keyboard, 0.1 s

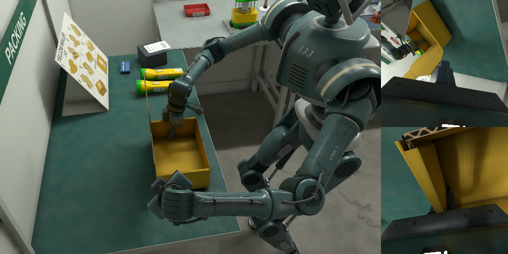R -83 913 963, -22 97 -4, 17 -1 -98, 9. L -75 738 570, -22 67 71, -67 43 -60, 0. Base. Camera 1737, 0 67 74, 100 1 0

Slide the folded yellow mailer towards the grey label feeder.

R> x4 B 0 -2 0.0
